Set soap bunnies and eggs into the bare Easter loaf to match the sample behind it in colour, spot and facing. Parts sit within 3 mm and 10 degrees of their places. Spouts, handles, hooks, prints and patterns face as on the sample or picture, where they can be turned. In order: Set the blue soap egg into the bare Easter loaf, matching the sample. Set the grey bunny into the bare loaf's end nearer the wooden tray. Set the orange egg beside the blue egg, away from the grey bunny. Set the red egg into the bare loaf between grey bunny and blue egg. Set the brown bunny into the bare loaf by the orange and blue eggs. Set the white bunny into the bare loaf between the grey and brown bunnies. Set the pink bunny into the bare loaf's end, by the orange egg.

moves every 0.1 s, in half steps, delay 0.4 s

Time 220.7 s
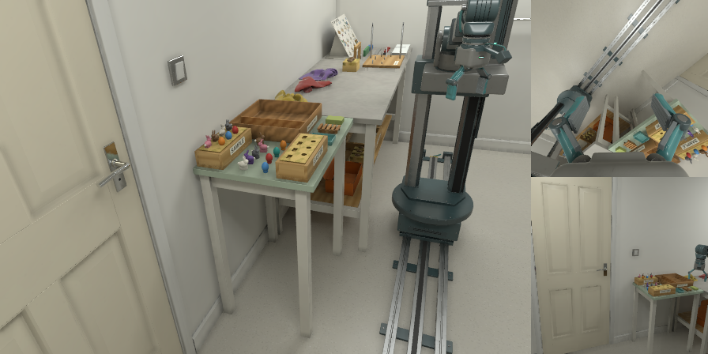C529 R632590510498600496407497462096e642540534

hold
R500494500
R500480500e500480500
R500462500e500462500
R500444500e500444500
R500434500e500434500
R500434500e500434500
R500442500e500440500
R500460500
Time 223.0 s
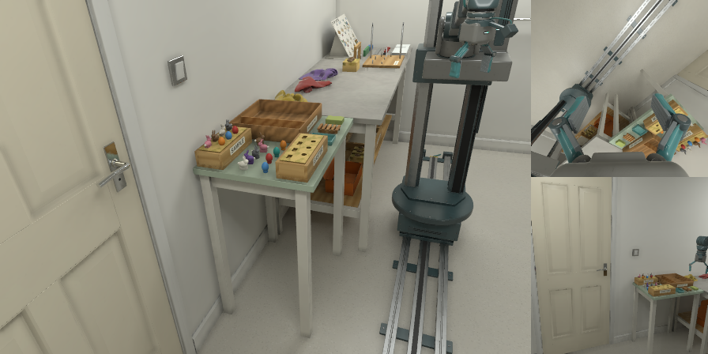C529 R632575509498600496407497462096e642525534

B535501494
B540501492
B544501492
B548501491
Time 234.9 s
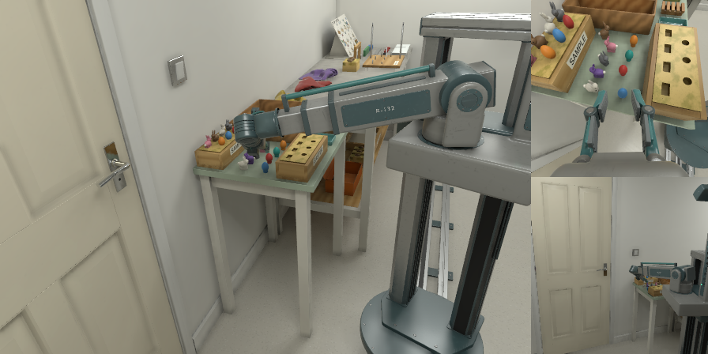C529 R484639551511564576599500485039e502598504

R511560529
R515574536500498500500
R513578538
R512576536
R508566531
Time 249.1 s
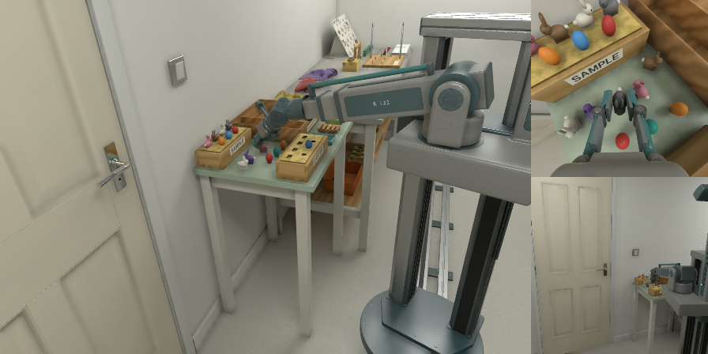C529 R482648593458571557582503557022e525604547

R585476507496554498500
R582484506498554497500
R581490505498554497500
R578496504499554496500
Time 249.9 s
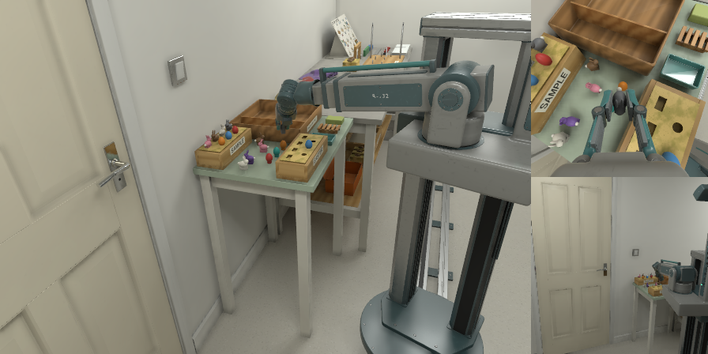C529 R508636595492574566600505506022e532591543

R558514504507542492500
R544520502505532494500
R528526501504520495500
R516522501
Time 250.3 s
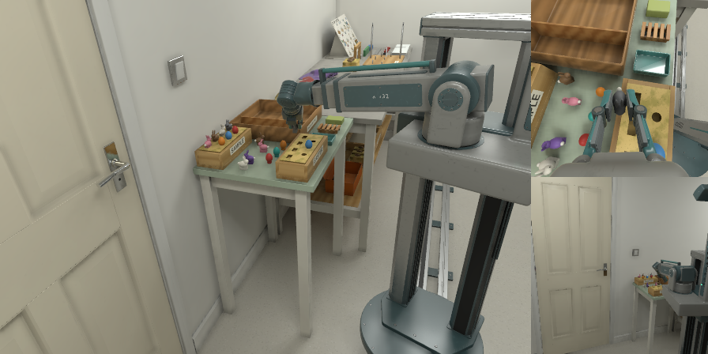C529 R519637596513573567598503478022e532591544

R507514500
R503506500500502500500
hold
hold
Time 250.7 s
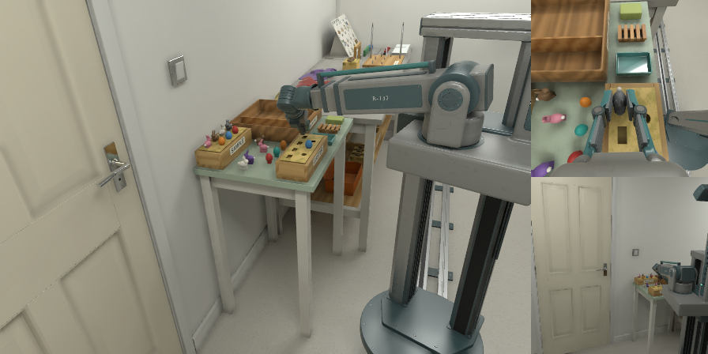C529 R526640596526571565593500462022e531595545

hold
R500508500499502498500
R499514498
R499518498
R499518498499502498500
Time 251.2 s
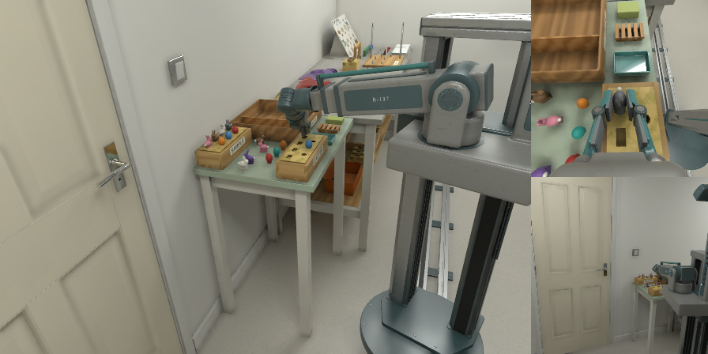C529 R526641596527571565592500461022e531596545

R500518500
R500518500
R500516500
R500514500
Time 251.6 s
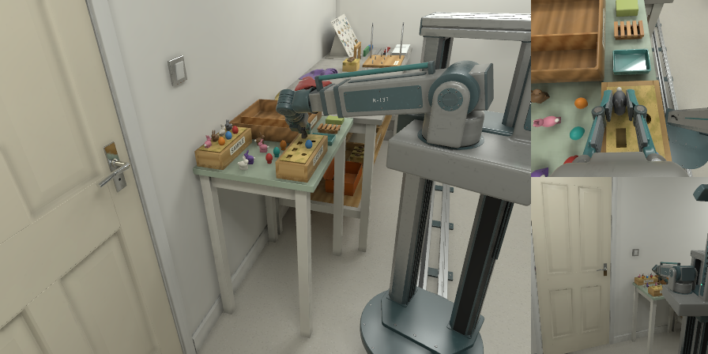C529 R526643596528571565592499460022e530598545

R500510500
hold
hold
R500504500
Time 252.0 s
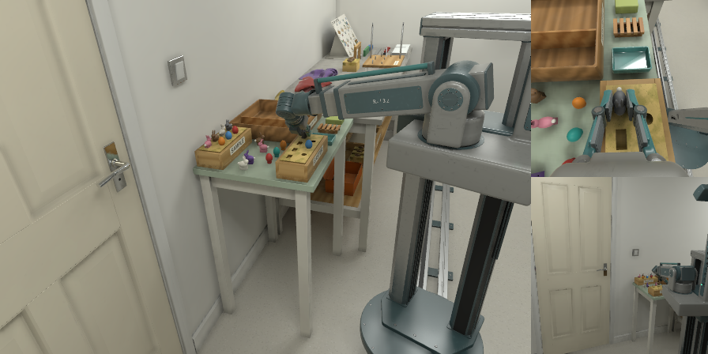C529 R526646596529571564592499460022e530600546

R500500500498500501517
hold
hold
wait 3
R500496500
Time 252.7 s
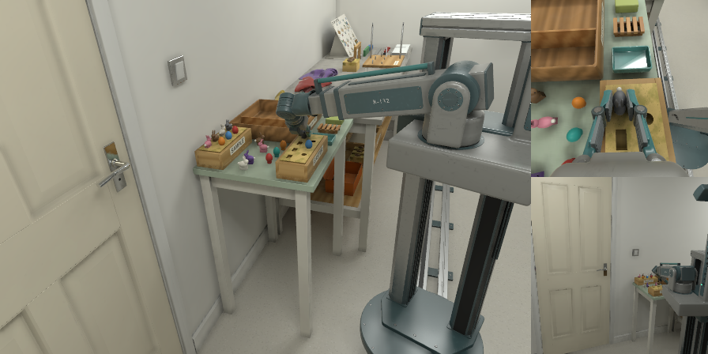C529 R526646596529571564592499460025e530600546

R500476500
R498452501
R494434502504500502500
R484430505507500502500
R460438507512500503500
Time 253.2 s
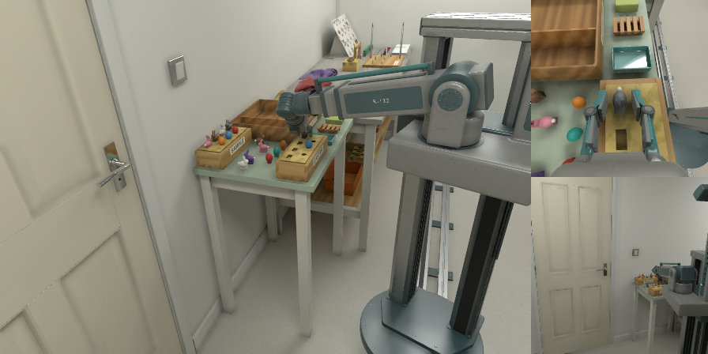C529 R526646596528571564592499460039e530600546

R432452513520500503500
R408480516523500501500
R396510517522500496500
R402544515518498491500
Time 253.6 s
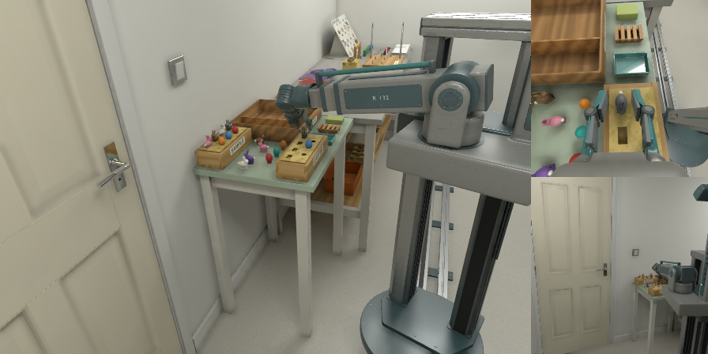C529 R526638596528571565592500460039e530593545

R415568513514498489500
R442578508509498488500
R465572506503500490500
R482550503500500493500
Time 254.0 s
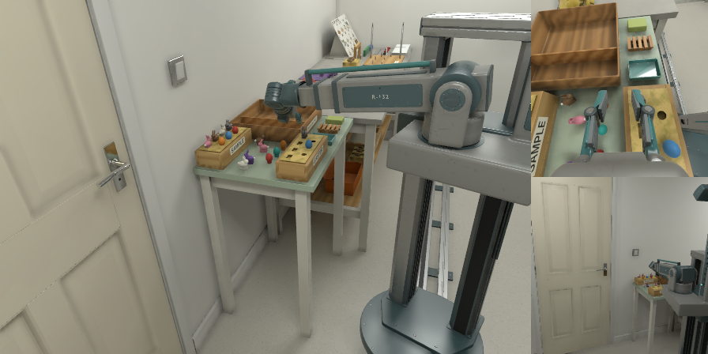C529 R514633598528564572592505460039e519593545

R493528500
hold
hold
R500502500
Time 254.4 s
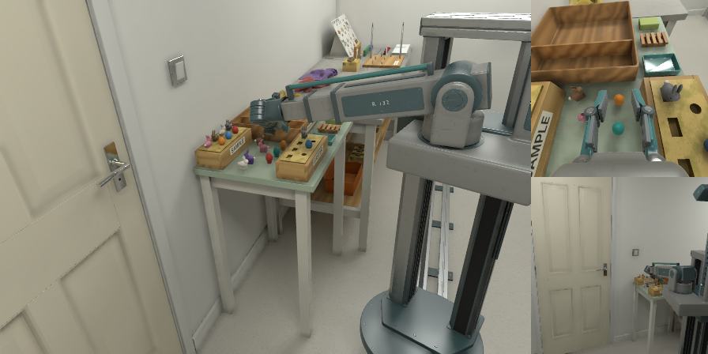C529 R503643600531558576592502461039e507605546

hold
R501504502
R504520509
R508538517
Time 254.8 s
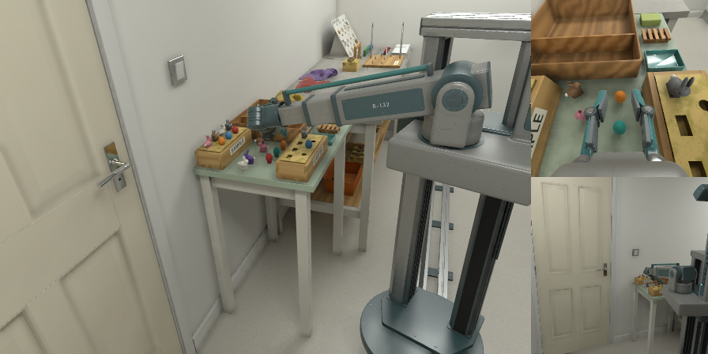C529 R502647600532558575592500461039e505608546

R511556524
R511564529
R511558529
R511550524
R508536517
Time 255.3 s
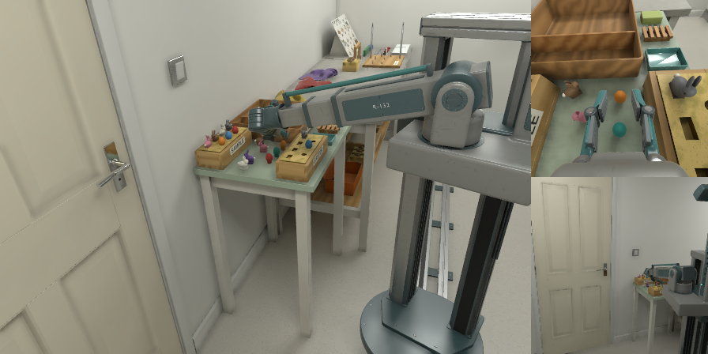C529 R503650602532558575592500461039e506610547

R506524511500500500461
hold
hold
hold
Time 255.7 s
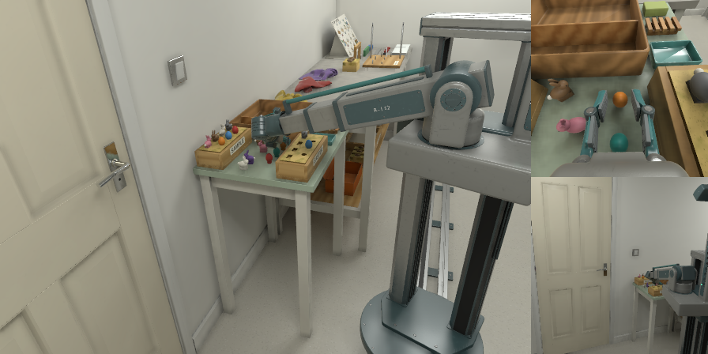C529 R505659606532558575592500461039e507617551

hold
hold
hold
hold
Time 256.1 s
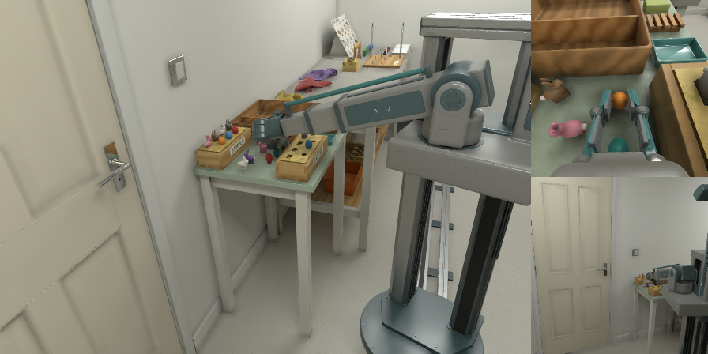C529 R505661607532558575592500461025e507620552

R502472496501500502500
R504442489504502505500
R512410466504506509500
R520396440504510512500
R532400412504516512500
R538412390503520510500
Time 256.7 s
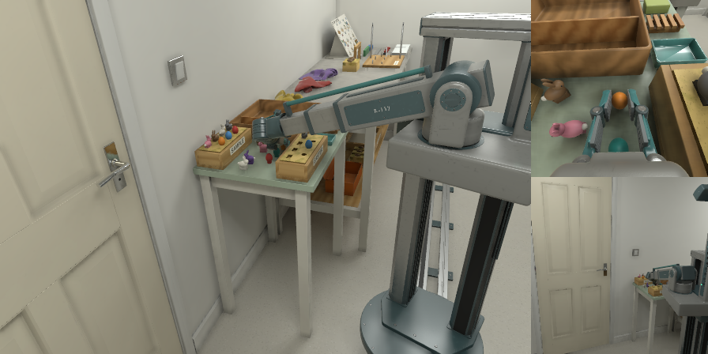C529 R505659607532557575592500461025e507619552

R545434372499522506500
R548452363498522501500
R551474357496522498500
R551490357495522494500
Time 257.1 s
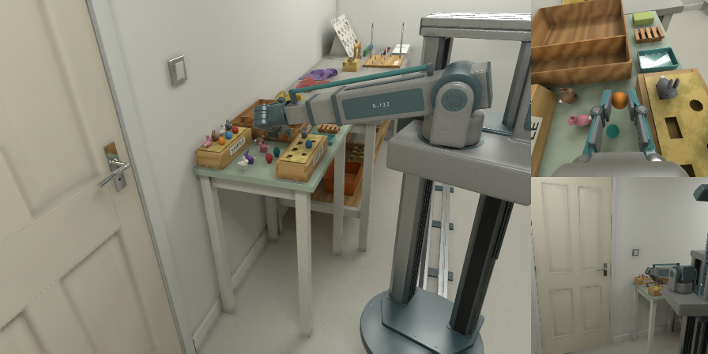C529 R508644598532558575590507456025e511607545

R547504368494520489500
R540514386495516486500
R529524419496512488500
R519530449
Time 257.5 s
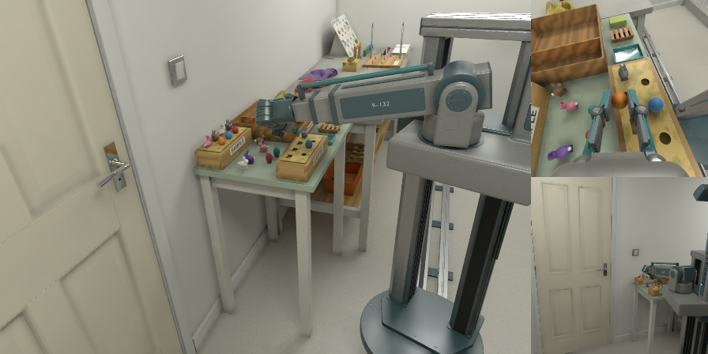C529 R515637577540559570584508446025e515599530

R510526473498504494500
R503518488498502497500
hold
hold
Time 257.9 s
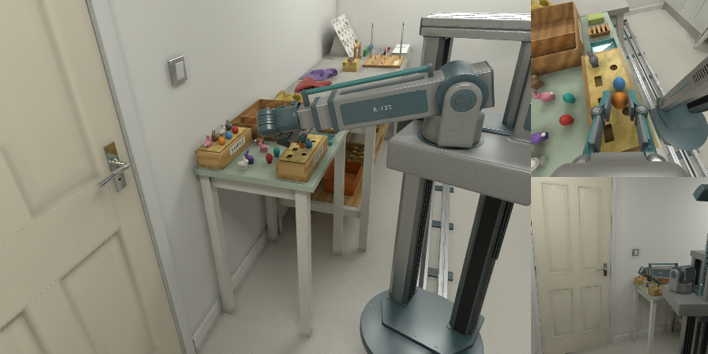C529 R521639560548558566580502440025e517600517

hold
R500500500
hold
R500506500
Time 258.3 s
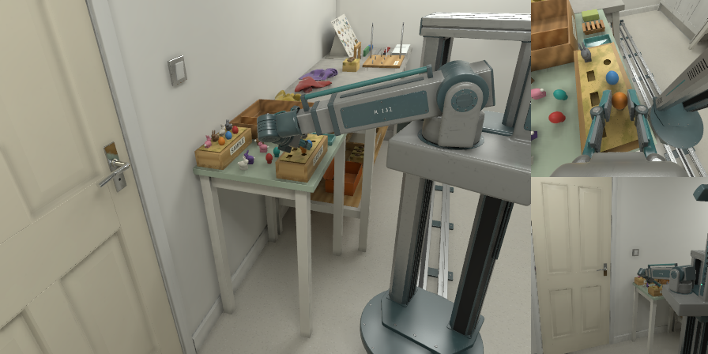C529 R522641558550557565579500439025e517603514

R500512500
R500516500
R500518500
R500518500
R500518500
R500516500
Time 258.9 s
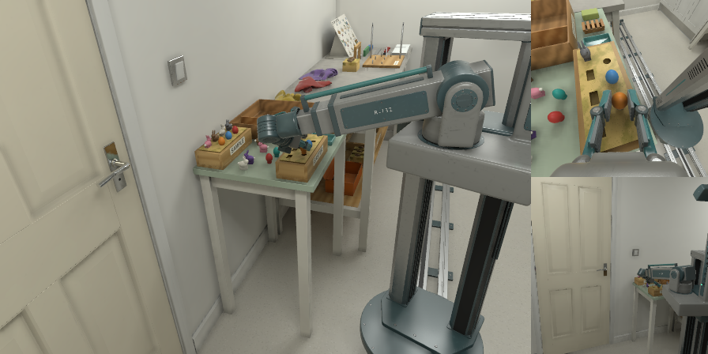C529 R522642558550558565579500439025e517603514

R500514500
hold
hold
hold
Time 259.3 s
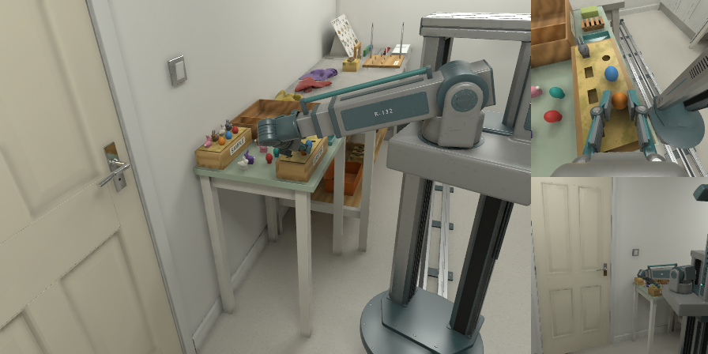C529 R522645558550557565579500439025e517605514

R500504500
R500500500498500501514
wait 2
R500498500500500500500
hold
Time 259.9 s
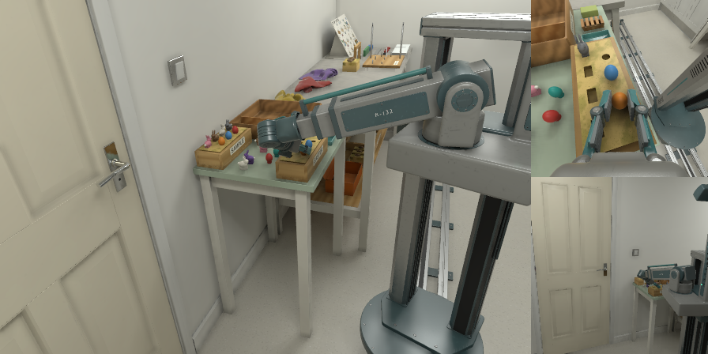C529 R522646558550557565579500439025e516606514

hold
R500496500
R500476500
R498454501
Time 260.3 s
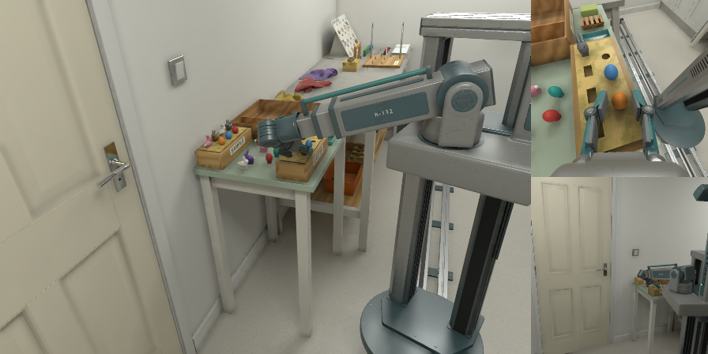C529 R522646558550558564579500439039e517606514

R484440509501496504500
R465438516500492510500
R432448533499486516500
R402462545496480515500
R380486557496474511500
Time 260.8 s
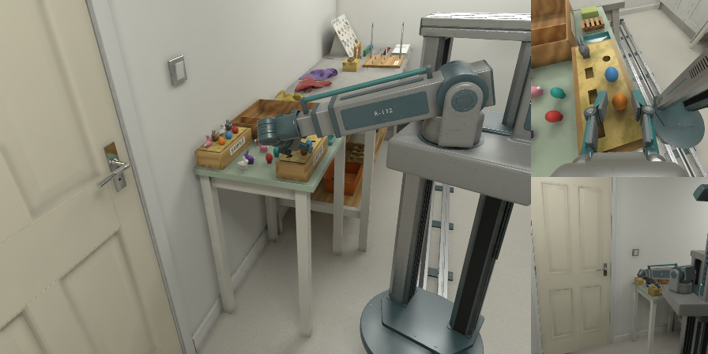C529 R522643558550558565579500439039e517604514

R370510559495472506500
R376536557496472501500
R388556551495474496500
R416566538494480492500
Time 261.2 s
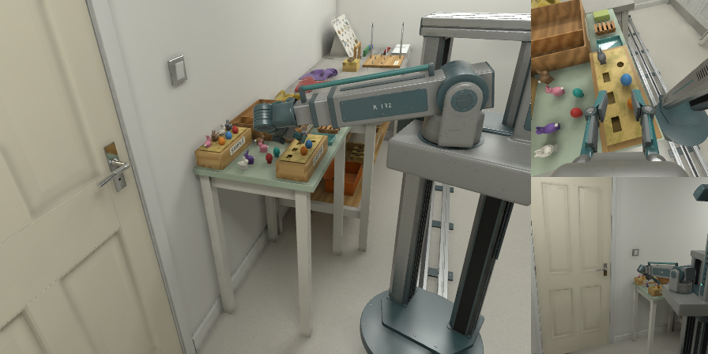C529 R514634562543561567582505443039e513595517

R443566524494486492500
R470548513
hold
R497510502
